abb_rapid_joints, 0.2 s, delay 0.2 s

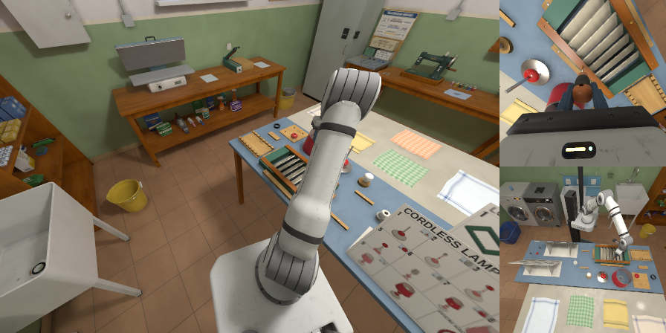R joints 43 39 81 0 60 -22, 517 -418 228, 0 0 -100, 36 93 0, 31. Torso joints 604. Base. Camera -3 126 772, 63 -21 -75, -32 -95 0
MoveAbsJ [42.6,38.9,80.8,0.2,60.4,-21.5], vmax, fine, tool0;
g_MoveTo 31.1;
Set_torso [603.5];
Set_base [0.0,0.0,0.0];

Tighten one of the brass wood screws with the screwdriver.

MoveAbsJ [42.4,39.2,81.3,-0.1,59.5,34.6], vmax, fine, tool0;
g_MoveTo 1.0;
Set_base [-0.1,0.0,0.0];
